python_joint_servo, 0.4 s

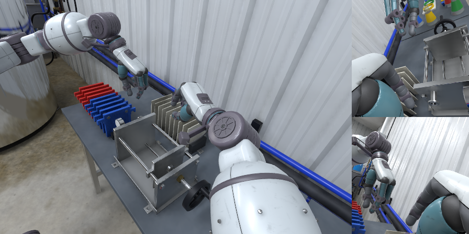R joints 109 65 -67 118 131 -28 -32, 681 -85 269, 12 68 -72, 40 63 67, 6, tips 22 38 153, 24 74 155, 8 55 93. L joints 118 56 -64 117 97 -71 -3, 660 127 226, 1 -2 -100, -44 90 -2, 6, tips 22 -38 152, 24 -75 154, 8 -54 92. Torso joints 279. Base. Camera 323 -443 605, 57 57 -59, 74 -66 9
right.servo_j([1.904, 1.137, -1.161, 2.055, 2.285, -0.485, -0.557])
right.gripper.move(0.006)
right.move_thumb(0.022, 0.038, 0.153)
right.move_index(0.024, 0.074, 0.155)
right.move_middle(0.008, 0.055, 0.093)
left.servo_j([2.059, 0.980, -1.118, 2.043, 1.694, -1.236, -0.057])
left.gripper.move(0.006)
left.move_thumb(0.022, -0.038, 0.152)
left.move_index(0.024, -0.075, 0.154)
left.move_middle(0.008, -0.054, 0.092)
torso.move(0.279)
base.move(0.000, 0.000, 0.000)

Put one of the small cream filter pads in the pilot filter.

right.servo_j([2.086, 0.815, -1.278, 1.792, 2.155, -0.740, -0.560])
right.gripper.move(0.003)
right.move_thumb(0.022, 0.041, 0.153)
right.move_index(0.024, 0.076, 0.155)
right.move_middle(0.008, 0.055, 0.094)
left.servo_j([1.983, 1.032, -1.082, 2.023, 1.863, -1.266, -0.395])
left.gripper.move(0.007)
left.move_thumb(0.022, -0.039, 0.154)
left.move_index(0.024, -0.078, 0.155)
left.move_middle(0.008, -0.054, 0.094)
